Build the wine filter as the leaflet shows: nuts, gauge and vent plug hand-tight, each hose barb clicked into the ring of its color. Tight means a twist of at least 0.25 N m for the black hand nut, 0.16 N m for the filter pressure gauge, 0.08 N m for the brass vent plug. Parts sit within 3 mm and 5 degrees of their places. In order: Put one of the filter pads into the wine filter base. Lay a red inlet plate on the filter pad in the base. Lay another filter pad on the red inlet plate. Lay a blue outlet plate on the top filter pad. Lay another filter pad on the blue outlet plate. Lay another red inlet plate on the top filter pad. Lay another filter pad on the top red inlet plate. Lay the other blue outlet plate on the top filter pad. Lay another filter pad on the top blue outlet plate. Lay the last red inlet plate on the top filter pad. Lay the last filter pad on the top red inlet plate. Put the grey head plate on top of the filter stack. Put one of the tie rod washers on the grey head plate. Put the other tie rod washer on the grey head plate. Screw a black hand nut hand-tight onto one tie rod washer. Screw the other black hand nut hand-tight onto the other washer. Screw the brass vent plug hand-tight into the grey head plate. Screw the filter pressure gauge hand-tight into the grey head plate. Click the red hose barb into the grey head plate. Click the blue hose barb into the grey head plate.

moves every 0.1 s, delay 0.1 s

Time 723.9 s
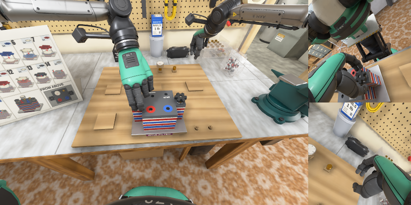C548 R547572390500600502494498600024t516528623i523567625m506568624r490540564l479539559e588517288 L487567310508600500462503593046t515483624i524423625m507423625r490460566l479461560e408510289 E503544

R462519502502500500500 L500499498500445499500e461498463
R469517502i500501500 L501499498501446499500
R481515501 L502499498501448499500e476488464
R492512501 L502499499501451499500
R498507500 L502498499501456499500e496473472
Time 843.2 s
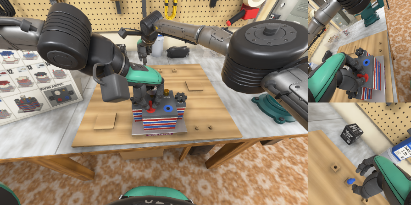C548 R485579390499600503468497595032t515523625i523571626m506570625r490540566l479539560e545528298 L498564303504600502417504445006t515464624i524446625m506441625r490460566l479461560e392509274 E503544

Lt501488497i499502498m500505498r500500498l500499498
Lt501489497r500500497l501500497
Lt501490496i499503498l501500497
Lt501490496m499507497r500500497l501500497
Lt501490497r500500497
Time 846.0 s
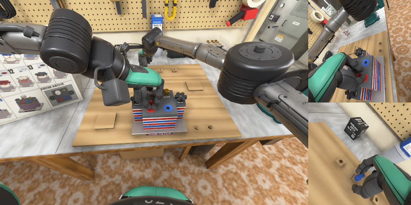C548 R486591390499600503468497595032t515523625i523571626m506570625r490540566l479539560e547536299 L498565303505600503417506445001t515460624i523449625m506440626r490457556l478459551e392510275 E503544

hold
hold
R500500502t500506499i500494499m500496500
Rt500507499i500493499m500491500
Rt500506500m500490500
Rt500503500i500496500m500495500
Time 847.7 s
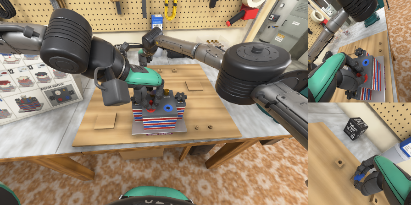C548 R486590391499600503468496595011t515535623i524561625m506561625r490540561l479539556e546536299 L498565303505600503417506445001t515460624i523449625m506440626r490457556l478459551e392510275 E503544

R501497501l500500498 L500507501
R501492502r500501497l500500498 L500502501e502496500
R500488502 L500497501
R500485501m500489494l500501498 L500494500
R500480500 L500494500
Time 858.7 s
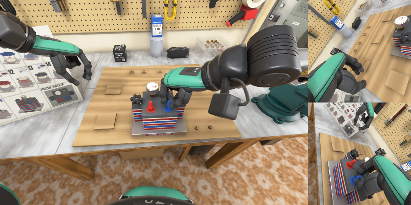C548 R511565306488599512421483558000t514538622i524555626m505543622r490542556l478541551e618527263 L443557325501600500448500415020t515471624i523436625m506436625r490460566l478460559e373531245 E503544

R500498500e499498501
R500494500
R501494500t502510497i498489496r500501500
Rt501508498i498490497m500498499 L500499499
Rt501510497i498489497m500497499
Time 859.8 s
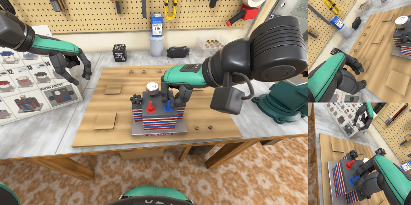C548 R511563305489599511420485559000t516536623i525556627m505544623r490543556l478541551e618525263 L443557324501600500448500415020t515471624i523436625m506436625r490460566l478460559e373531245 E503544

Rt499497500i499502499m500503500
R500499500t499494500i500506499m500508501r500499501l500499501
R500492500t499492501i500510499m500516502r500500503l501498503
R500484501500501500500t500498501i500503500m500511502r500498506l501498505
R499479507499506499500t500495501i500504500m500512501r500499503l500500504
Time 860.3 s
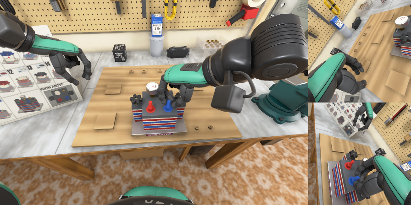C548 R511562305489599511420485559013t515530624i524563626m505554624r490542557l478540552e618525263 L443557324500600500448500415020t515471624i523436625m506436625r490460566l478460559e373531245 E503544

R498479514498514498500t500494500i500504500m501510500r500500502l500500502
R497486523496525497500t500495500r500500502l500500502
R497496529494532497500t500499500r500500503e475478525
R497506528495530497500
R498513522496524498500r500500502l501500502
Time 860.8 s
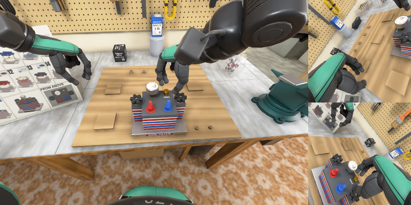C548 R510554314495600507444492582029t515524624i524569626m506569625r490541563l478539557e610517271 L443557324500600500448500415020t515471624i523436625m506436625r490460566l478460559e373531245 E503544

R500517512498513499500
R501517504
R501511500r500499501l500500501
hold
Rr500499501
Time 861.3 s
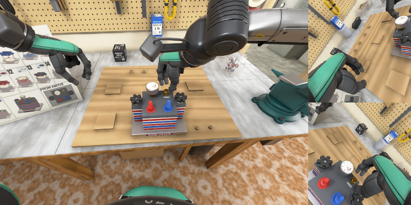C548 R510561320498600504463496593029t515525625i524569626m506569625r490541565l479539559e605516277 L443557324500600500448500415020t515471624i523436625m506436625r490460566l478460559e373531245 E503544

hold
R500501500
R500506500500501500500
R501512500
R500513500
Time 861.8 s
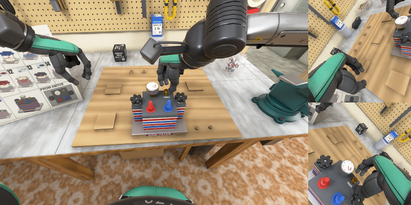C548 R510563320498600504463496593029t515525625i524569626m506569625r490540566l479539560e605517277 L443557324500600500448500415020t515471624i523436625m506436625r490460566l478460559e373531245 E503544

R500511500
R500507499
hold
hold
Rt501502500i500496500m500498500
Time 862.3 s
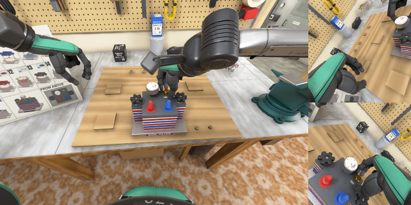C548 R510567320498600504464495593028t514526624i524569626m506569625r490540566l479539560e605518278 L443557324500600500448500415020t515471624i523436625m506436625r490460566l478460559e373531245 E503544

Rt501504500i500494500m500496500
Ri500494499
Rt500504500i500494499m500496500
Rt500505500i500495500m500496500
Ri500501500m500496500
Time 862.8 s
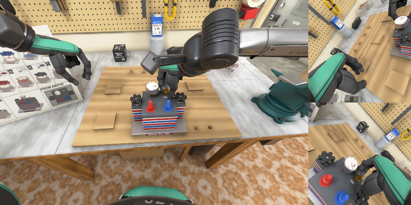C548 R510567320498600504464496593020t515528625i524562625m506564625r490540566l479539560e605518278 L443557324500600500448500415020t515471624i523436625m506436625r490460566l478460559e373531245 E503544

Rt501506500m500496500
Rt501506500m500501500
Rt501507499m500501500
Rm500499500
Rt501509497i499497499m500495498r500500499l500500499
Rt502517494i499492498m499491497r500500497l500500497
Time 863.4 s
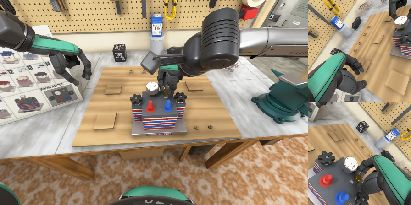C548 R510567320498600504464496593015t515533625i524563625m506562625r490540566l479539560e605518278 L443557324500600500448500415020t515471624i523436625m506436625r490460566l478460559e373531245 E503544

R500503501t503526489i498488496m499487494l501500497
Rt504526489i498488496r500500497
Rr500500497l501501498
Rl501501498
Rr500500497l500500498
Rl500500498
Rr500501497l500500498
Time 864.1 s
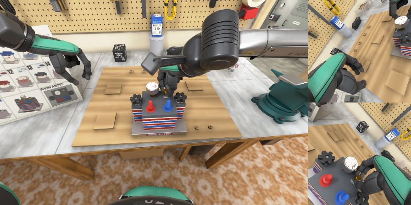C548 R510567320498600504463496593009t514536623i524561624m506559624r490540560l479540554e605519278 L443557324500600500448500415020t515471624i523436625m506436625r490460566l478460559e373531245 E503544

hold
Rr500501498l500501498
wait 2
R500502501500505499500r500501499l500501499
R500502501500509499500
R499502501500507500500
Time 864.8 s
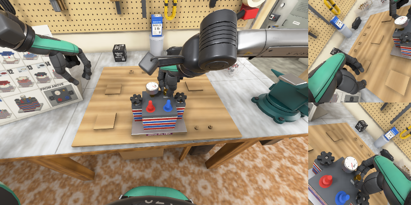C548 R510567320499600504468496595009t514536623i524561625m506559624r490542557l478542551e604518278 L443557324500600500448500415020t515471624i523436625m506436625r490460566l478460559e373531245 E503544

Rr499501499
R500502501
hold
hold
R500502501500506500500
R500502501500511500500
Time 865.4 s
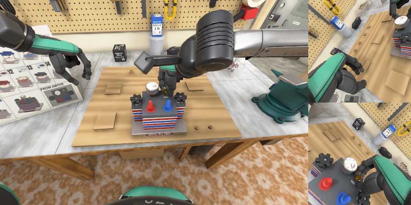C548 R510567320499600504472496596009t513536623i524561624m506559624r490543556l478542551e603518279 L443557324500600500448500415020t515471624i523436625m506436625r490460566l478460559e373531245 E503544

R500502501500516500500
R500502501500520500500
R500502501500519499500t508524490i498489496m500488495e482492511
R500502501500514499500
R501502501500508500500
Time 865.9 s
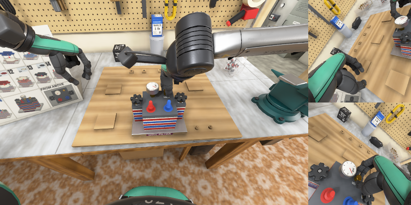C548 R510567320500600505501495600008t510537623i524559624m506560625r490543556l478542551e596515283 L443557324500600500448500415020t515471624i523436625m506436625r490460566l478460559e373531245 E503544

Rt511524490m499487494
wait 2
Rt506513496i498495498m499493497
Rt500499500i500499500m501500500
R501501501i500501500m500501500
Rt500499500i500501500m500502500
Rt500498500i500502500m500502500
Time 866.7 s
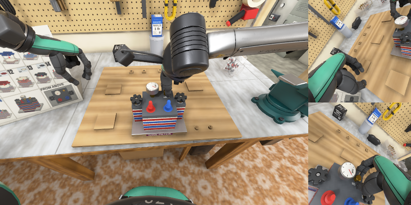C548 R510567320500600505506495600011t510535623i525561624m507561625r490543556l478542551e594514284 L443557324500600500448500415020t515471624i523436625m506436625r490460566l478460559e373531245 E503544

Rt500498500i500503500m500503500
Rt500496500i500503500
Ri500501500
Rt501496500i500499500
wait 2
Rt500497501
hold
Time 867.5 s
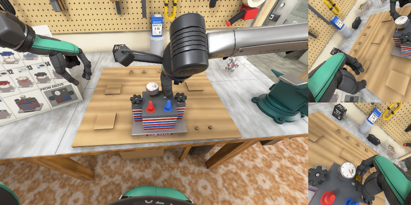C548 R510567320500600505506495600016t510532622i525562624m507565625r490543556l478542551e594514284 L443557324500600500448500415020t515471624i523436625m506436625r490460566l478460559e373531245 E503544

hold
R500497499
R500490499t500497501
R505480501t502491501i500507500m500506500r500498503l500499501
R512472504t503487501i500513501m500512500r500498506l501498505
R525474507499500500500t503487501i499515501m500513500r500499505l500498504
R539482511t503492500r500500503l501499506
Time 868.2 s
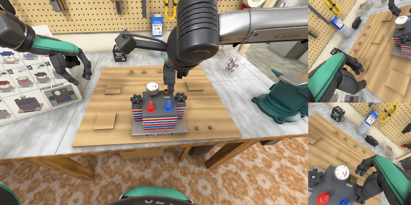C548 R512560321500600505506495600032t512523624i525569625m507570625r490541559l478541553e597512282 L443557324501600500448500415020t515471624i523436625m506436625r490460566l478460559e373531245 E503544

R548490513498500500500t502496500r500500502
R550495514r500500502l501499504
R550496514499500500500r500500502l500500502
R550496514499500500500r500500502l500500501e526509467
R547496513r500500502e520509471
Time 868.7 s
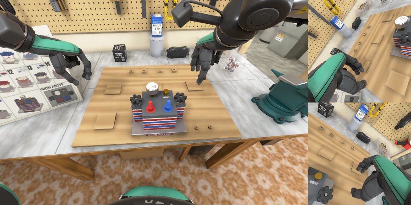C548 R536554327500600502506498600049t515514624i524579625m507579625r490541563l479539559e613517267 L443557324501600500448500415020t515471624i523436625m506436625r490460566l478460559e373531245 E503544

R543495511499501500500e516510476
R535497509r500500501
R525498507
R515499504
R506499502500500499500
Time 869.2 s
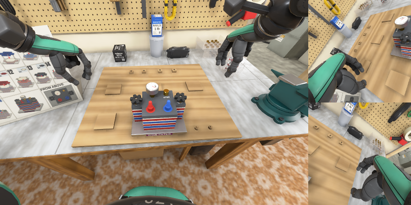C548 R557553333500600500506500600049t515514624i524579625m507579625r490541565l478539560e621522255 L443557324500600500448500415020t515471624i523436625m506436625r490460566l478460559e373531245 E503544

hold
hold
hold
hold
hold
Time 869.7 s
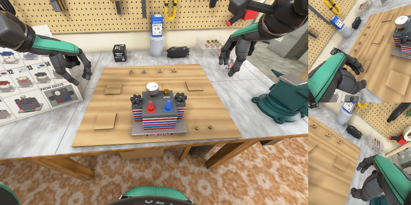C548 R559552333501600500506500600049t515514624i524579625m507579625r490541565l478539560e622522254 L443557324500600500448500415020t515471624i523436625m506436625r490460566l478460559e373531245 E503544

R500499500
hold
hold
hold
hold
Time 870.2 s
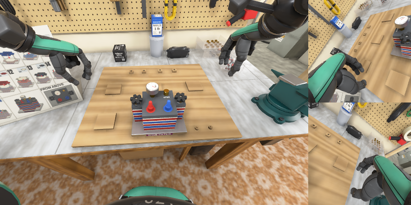C548 R559552333501600500506500600049t515514624i524579625m507579625r490541565l478539560e622522254 L443557324500600500448500415020t515471624i523436625m506436625r490460566l478460559e373531245 E503544

done
